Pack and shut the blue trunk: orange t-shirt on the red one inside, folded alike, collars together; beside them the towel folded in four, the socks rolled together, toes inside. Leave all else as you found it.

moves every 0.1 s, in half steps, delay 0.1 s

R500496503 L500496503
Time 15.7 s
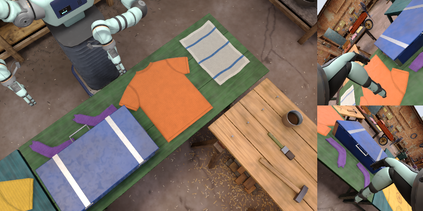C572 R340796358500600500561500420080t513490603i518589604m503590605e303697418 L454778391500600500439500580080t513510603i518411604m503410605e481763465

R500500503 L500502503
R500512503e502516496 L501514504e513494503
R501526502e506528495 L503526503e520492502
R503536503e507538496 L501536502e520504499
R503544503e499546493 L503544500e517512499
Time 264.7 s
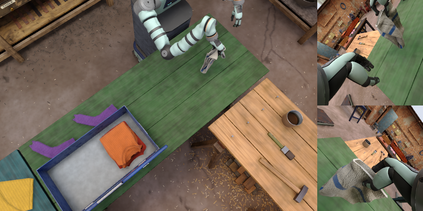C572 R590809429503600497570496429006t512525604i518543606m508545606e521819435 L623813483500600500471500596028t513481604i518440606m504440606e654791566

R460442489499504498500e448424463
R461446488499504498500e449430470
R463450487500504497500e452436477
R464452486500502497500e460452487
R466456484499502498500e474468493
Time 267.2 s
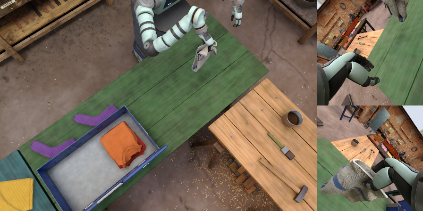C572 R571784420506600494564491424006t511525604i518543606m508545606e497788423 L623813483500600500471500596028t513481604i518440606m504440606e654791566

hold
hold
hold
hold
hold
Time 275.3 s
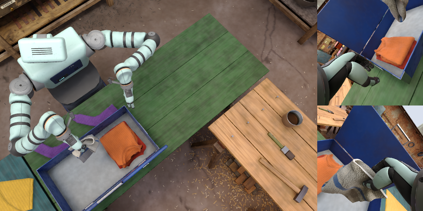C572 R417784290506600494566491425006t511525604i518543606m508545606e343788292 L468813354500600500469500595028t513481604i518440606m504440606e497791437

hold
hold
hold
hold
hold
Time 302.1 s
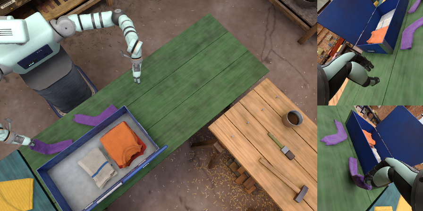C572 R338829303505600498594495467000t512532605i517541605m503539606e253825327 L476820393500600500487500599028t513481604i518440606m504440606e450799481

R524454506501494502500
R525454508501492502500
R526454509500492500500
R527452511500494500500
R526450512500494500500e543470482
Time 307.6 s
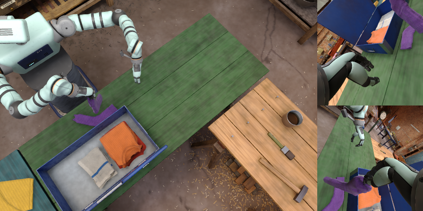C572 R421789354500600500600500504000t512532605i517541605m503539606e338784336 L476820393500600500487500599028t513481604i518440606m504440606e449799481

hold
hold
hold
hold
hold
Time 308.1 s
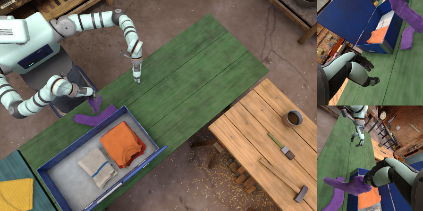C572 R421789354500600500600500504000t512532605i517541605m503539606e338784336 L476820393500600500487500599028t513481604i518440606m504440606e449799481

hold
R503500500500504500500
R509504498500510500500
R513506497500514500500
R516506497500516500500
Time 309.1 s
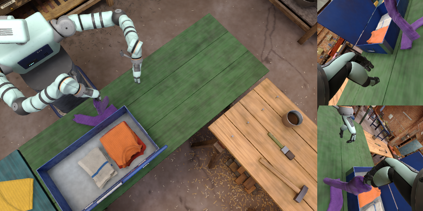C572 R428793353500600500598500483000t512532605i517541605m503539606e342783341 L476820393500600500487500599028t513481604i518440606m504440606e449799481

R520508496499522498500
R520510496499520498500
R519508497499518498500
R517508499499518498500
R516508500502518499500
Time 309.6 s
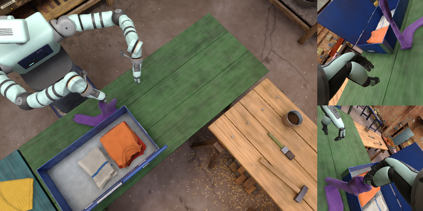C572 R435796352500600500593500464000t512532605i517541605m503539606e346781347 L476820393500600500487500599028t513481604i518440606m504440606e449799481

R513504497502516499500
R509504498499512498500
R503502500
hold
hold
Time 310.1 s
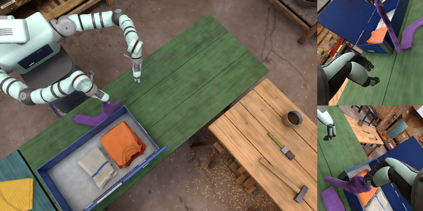C572 R439798351500600500588500452000t512532605i517541605m503539606e349780352 L476820393500600500487500599028t513481604i518440606m504440606e449799481

hold
R496496501500502500500
hold
hold
hold
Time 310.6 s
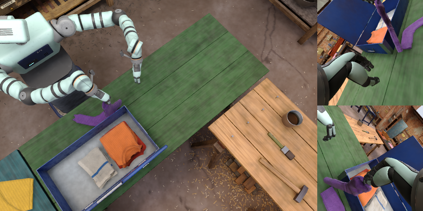C572 R439798351500600500588500452000t512532605i517541605m503539606e349780352 L476820393500600500487500599028t513481604i518440606m504440606e449799481

hold
hold
hold
hold
hold
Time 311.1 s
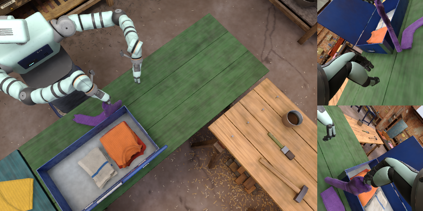C572 R439798351500600500588500452000t512532605i517541605m503539606e349780352 L476820393500600500487500599028t513481604i518440606m504440606e449799481

hold
hold
hold
hold
hold
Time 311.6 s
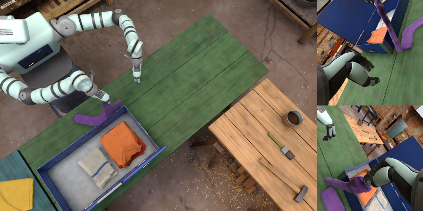C572 R439798351500600500588500452000t512532605i517541605m503539606e349780352 L476820393500600500487500599028t513481604i518440606m504440606e449799481

hold
R496504501500498500500
R493512501500496500500
R493516501
R491516502502496499500
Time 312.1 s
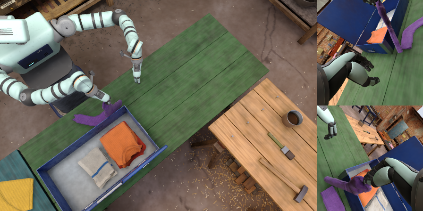C572 R439801351500600500588500453000t512532605i517541605m503539606e349781351 L476820393500600500487500599028t513481604i518440606m504440606e449799481

R490510503
R487508503500496500500
R484506506500494500500
R481504505500494500500
R475502505500494500500
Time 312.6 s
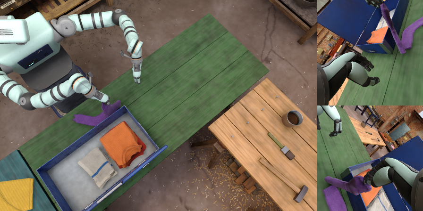C572 R437804352500600500590500457000t512532605i517541605m503539606e347785347 L476820393500600500487500599028t513481604i518440606m504440606e449799481

R470500507500494500500
R467500507501494502500
R467500507501494502500
R468504506500492500500
R471504503500492500500
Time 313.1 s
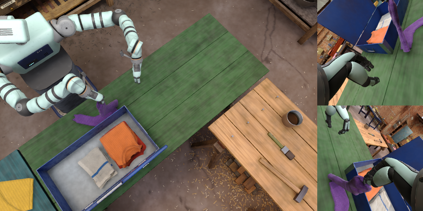C572 R429805354500600500593500463000t512532605i517541605m503539606e342789341 L476820393500600500487500599028t513481604i518440606m504440606e449799481

R473504502501494502500
R473506502500492500500
R474508501500492500500
R476510499500492500500e488524489
R477510498500492500500
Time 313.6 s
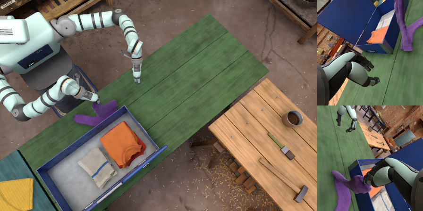C572 R423808354500600500595500470000t512532605i517541605m503539606e337793335 L476820393500600500487500599028t513481604i518440606m504440606e449799481

R477510498501494502500
R479510500501494502500
R480510498500492500500
R482510497500494500500
R485510497500496500500
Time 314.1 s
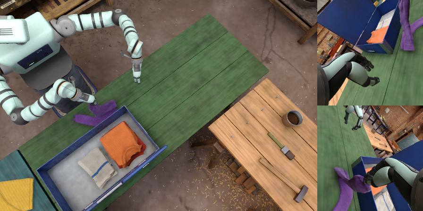C572 R418812353500600500597500476000t512532605i517541605m503539606e333798332 L476820393500600500487500599028t513481604i518440606m504440606e449799481

R485510497500494500500
R486508496
R490502498500498500500
hold
hold
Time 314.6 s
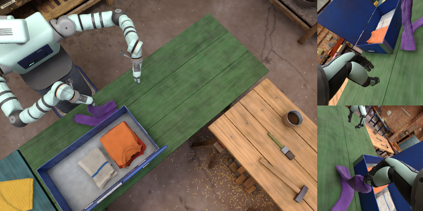C572 R415814353500600500598500480000t512532605i517541605m503539606e330801330 L476820393500600500487500599028t513481604i518440606m504440606e449799481

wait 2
R489504499500498500500
R480510498
R476512496500496500500
R475514495500496500500
R473518496500496500500
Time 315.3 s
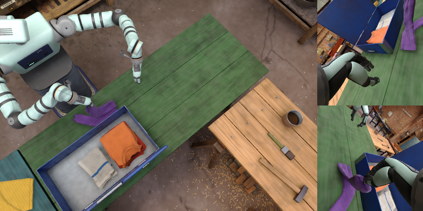C572 R412817352500600500598500482000t512532605i517541605m503539606e327803328 L476820393500600500487500599028t513481604i518440606m504440606e449799481

R473520496500494500500
R473522496500494500500
R471522496500496500500
R471522496500494500500
R471524496
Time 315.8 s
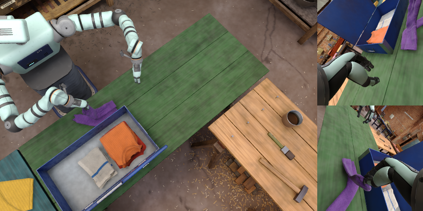C572 R405824351500600500599500486000t512532605i517541605m503539606e320809325 L476820393500600500487500599028t513481604i518440606m504440606e449799481

R471526496501498502500
R472528498501498502500
R473526496500498500500
R473526496
R475526498e479530500
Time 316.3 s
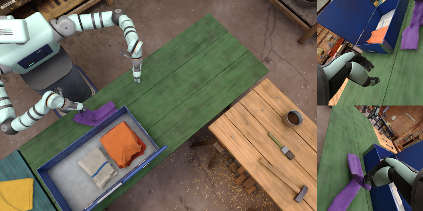C572 R398832350500600500599500489000t512532605i517541605m503539606e313815323 L476820393500600500487500599028t513481604i518440606m504440606e449799481

R477524498
R480522498500498500500
R480520498
R482518500
R484516500
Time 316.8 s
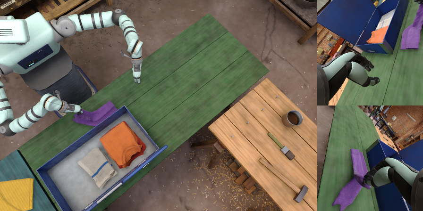C572 R392839349500600500599500490000t512532605i517541605m503539606e306821323 L476820393500600500487500599028t513481604i518440606m504440606e449799481

R490508501
hold
R497498500
hold
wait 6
R492502496
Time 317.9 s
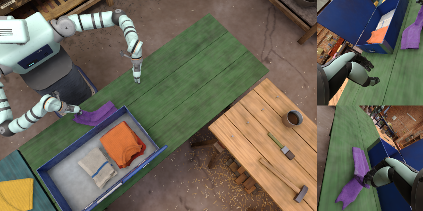C572 R391842349500600500599500490000t512532605i517541605m503539606e304823323 L476820393500600500487500599028t513481604i518440606m504440606e450799481

R486506493
R484510490499500498500
R484514490
R484514490500500497500
R484516490
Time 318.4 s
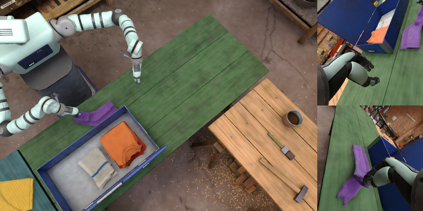C572 R388844347501600499599499490000t512532605i517541605m503539606e300825322 L476820393500600500487500599028t513481604i518440606m504440606e450799481

R484518493500500497500
R485520494
R489520496
R492520496500500497500
R493522501499502496500
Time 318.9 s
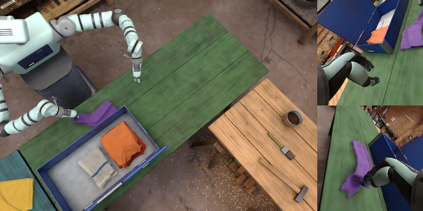C572 R385850345503600500599497490000t512532605i517541605m503539606e294830323 L476820393500600500487500599028t513481604i518440606m504440606e449799481

R493520504
R494520505500504497500e493524514
R492522506500504497500e492526515
R492520506499504498500
R492518506499504498500
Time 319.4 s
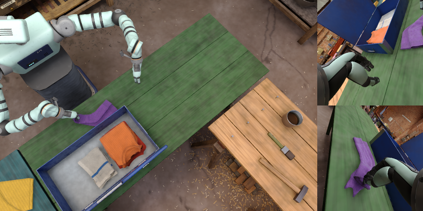C572 R384857346505600499599494487000t512532605i517541605m503539606e291836326 L476820393500600500487500599028t513481604i518440606m504440606e449799481

R492516506500502497500
R492512506
R494506505
R497500503500502500500
hold
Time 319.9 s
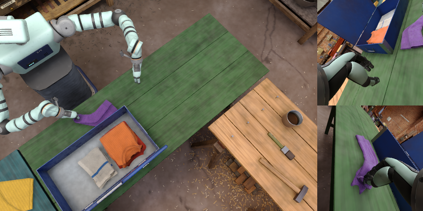C572 R382861347507600499599493486000t512532605i517541605m503539606e289839328 L476820393500600500487500599028t513481604i518440606m504440606e450799481

hold
hold
hold
L486498496499504498500t500502500i500498500m500498500
L475502492497510500500
L468504490498514501500
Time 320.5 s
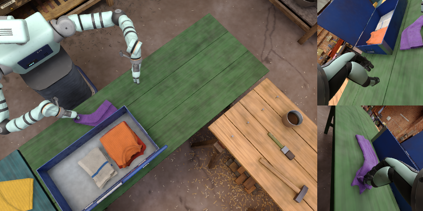C572 R383861347507600499599493485000t512532605i517541605m503539606e289839328 L475821392500600500490500599030t513482604i518440606m504439606e449799481

L467504489498514501500
L467506489498516501500
L464510488498516501500
L460514487497518500500
L460514487497518500500
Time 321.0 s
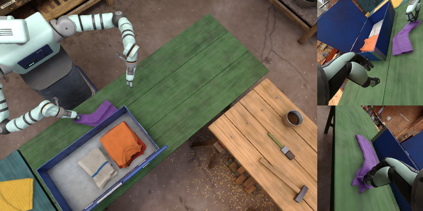C572 R383861347507600499599493485000t512532605i517541605m503539606e289839328 L466824389499600498505502600032t512483604i518438606m504438606e450802480

L459516485497520500500
L457520483498520501500
L457522483498520501500
L457524483497522500500
L457526483497522500500
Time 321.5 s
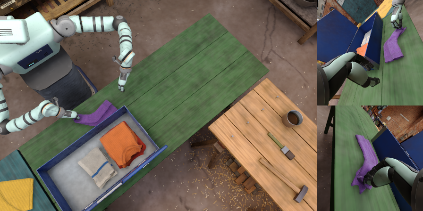C572 R383861347507600499599493485000t512532605i517541605m503539606e289839328 L455830384499600496524504597032t512483604i518438606m504438606e450808477

L457528483498522501500
L459530482498522501500
L459530482497522500500
L459530482497522500500
L459530482498522501500
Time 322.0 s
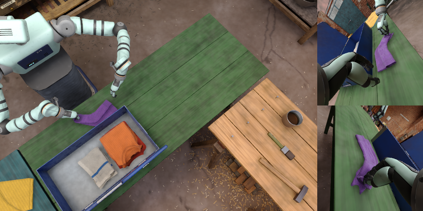C572 R383861347507600499599493485000t512532605i517541605m503539606e289839328 L444839379497600495544506590032t512483604i518438606m504438606e449815472

L461532481498518501500
L461536481497516503500
L462538482497514503500
L463538484496514501500
L470540486497514500500
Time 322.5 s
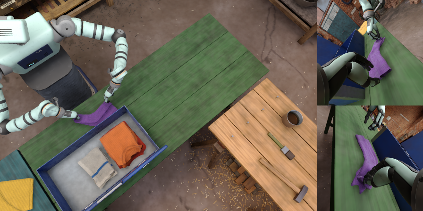C572 R383861347507600499599493485000t512532605i517541605m503539606e289839328 L433850374495600493558509581032t512483604i518438606m504438606e446824465

L478540490498512501500e482536481
L485536494e484534487
R498498501 L493536498498502501500
L497534500
L497530500
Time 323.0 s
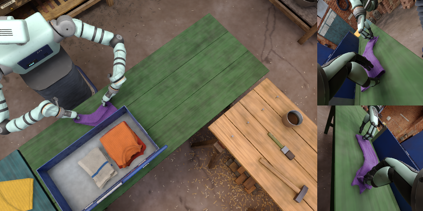C572 R383861347507600499599493485000t512532605i517541605m503539606e289840328 L429861371493599492564511576032t512483604i518438606m504438606e442833462

L496518501
L498502501
hold
hold
Lt500495500i500507499m500506499
hold
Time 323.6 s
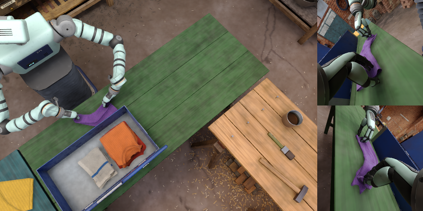C572 R382861347507600499599493485000t512532605i517541605m503539606e289840328 L429865371493599492564511576032t512483604i518439606m504438606e441835462

L497498500t500495500m500506500
Lt500495500i500504500m500505500
Lt500495500i500504500m500505500
Lt500495500m500505500
Lt500495500i500504500m500505500
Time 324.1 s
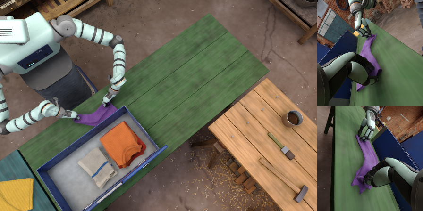C572 R383861347507600499599493485000t512532605i517541605m503539606e289840328 L429865371493599492564511576017t512477605i518447605m504447605e441835462

Lt500495500i500504500m500505500
Lt500495500i500504500m500505500
Lt500495500i500504500m500505500
Lt500494500i500504500m500505500
Lt500494500i500505500m500506500
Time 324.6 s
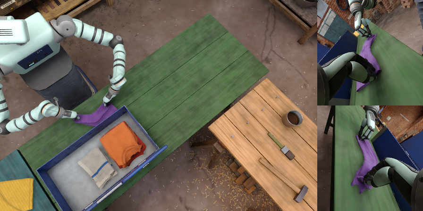C572 R383861347507600499599493485000t512532605i517541605m503539606e289840328 L429865371493599492564511576005t512471605i518453605m504454606e441835462

Lt500494500i500505500m500506500
Lt500494500i500505500m500506500
Lt500493499i500506499m500505499
Lt500493499i500503499m500502499
Lt501487496i499507497m500506497
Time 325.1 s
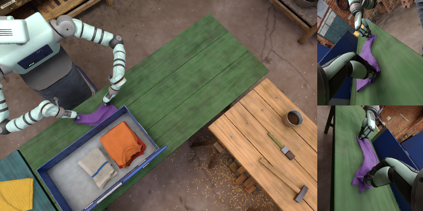C572 R382861347507600499599493485000t512532605i517541605m503539606e289840328 L428865371493599492564511576000t513466606i518458605m503459607e441835462

Lt502480492i498511495m501508495
Lt503474488i498516492m501511494
Lt504475489
Lt504475489m500509495
L497498500
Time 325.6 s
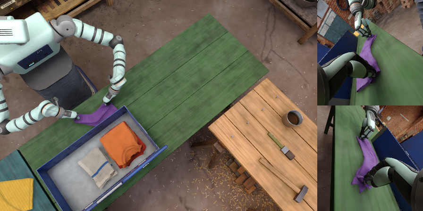C572 R383861347507600499599493485000t512532605i517541605m503539606e289840328 L429865371493599492564511576000t511463605i517459605m504461606e441835462

Li498515493
L497498500
L496498498
hold
L496498498
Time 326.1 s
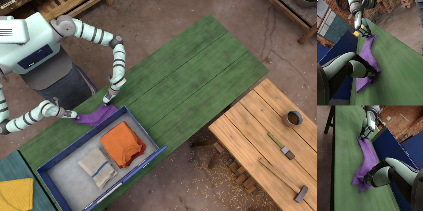C572 R383861347507600499599493485000t512532605i517541605m503539606e289840328 L428865371493599492564511576000t511461604i518460605m504462605e441835462

hold
L497498500
L496498498
hold
L497500500
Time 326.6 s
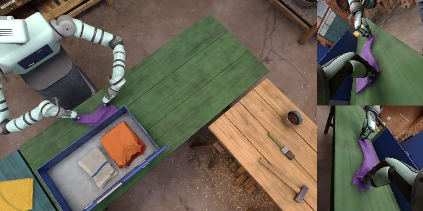C572 R383861347507600499599493485000t512532605i517541605m503539606e289840328 L428865370493599492564511576000t511461604i518460605m504462605e441835461

L497500500
L497498500
hold
L497500500
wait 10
R498492501 L498490501502502499500
R498488501 L498480501
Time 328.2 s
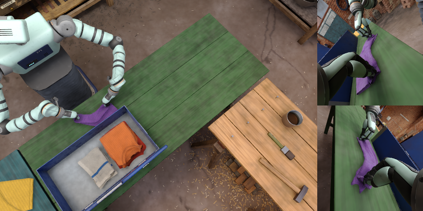C572 R382861347507600499599493485000t512532605i517541605m503539606e289840328 L427865370493599492564511576000t511461604i518460605m504462605e441835461

R497486500 L500474500502502499500
R497484500 L501472502
R498482501 L501470502502502499500
R498482501 L502470499
R499482498500502500500 L503470497502502499500
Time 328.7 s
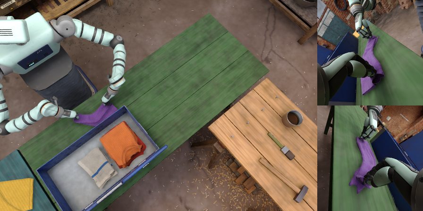C572 R382858347507600499599493485000t512532605i517541605m503539606e290838327 L428859370494600493565509575000t511461604i518460605m504462605e443831460

R499482498 L503472497502504499500
R499480498 L505472496
R499480498 L505472496502502499500
R499480498500502500500 L506472492500506497500
R499480496 L508474488500508497500
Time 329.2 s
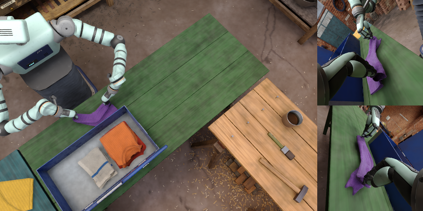C572 R383854346507600499598493484000t512532605i517541605m503539606e291835325 L430852369495600495567507574000t511461604i518460605m504462605e445826457

R500480494499502498500 L511476483503506497500
R502480493499504498500 L515478480503506497500
R502482493500504500500 L516482479502508499500
R502484493 L515486480500506497500
R503492495500502500500 L511494483500506497500
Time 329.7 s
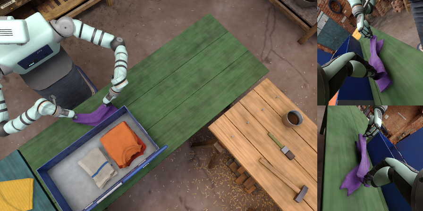C572 R383849344507600498598493481000t512532605i517541605m503539606e292832324 L434846364496600497573505569000t511461604i518460605m504462605e446821449

R502498496500504500500 L510500484
R502504496 L508506485500504500500
R503508497 L508512488
R502510499 L508514491499502498500
R500510497500502500500 L505512493499502498500
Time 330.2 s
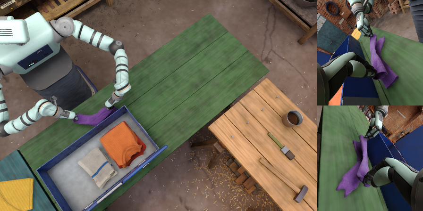C572 R385850343507600499598493479000t512532605i517541605m503539606e293832324 L437848359497600498575504566000t511461604i518460605m504462605e444821443

L502506496
hold
hold
hold
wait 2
R501498502
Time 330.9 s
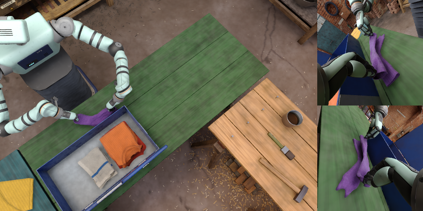C572 R385851342507600499597493478000t512532605i517541605m503539606e293833325 L438850358497600497576504565000t511461604i518460605m504462605e444822441

hold
hold
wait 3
R498500504 L500502503
R497506505 L498508504
R497508505 L498510504
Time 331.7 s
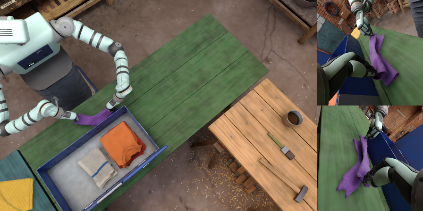C572 R385852343507600499597493478000t512532605i517541605m503539606e293833325 L438851358497600497576504565000t511461604i518460605m504462605e443822442

R498510507500498500500 L500512506
R496512508 L498514507498498501500
R496512508499498498500 L498514507
R496512508 L498514507498498501500
R495512509500498500500 L496516508
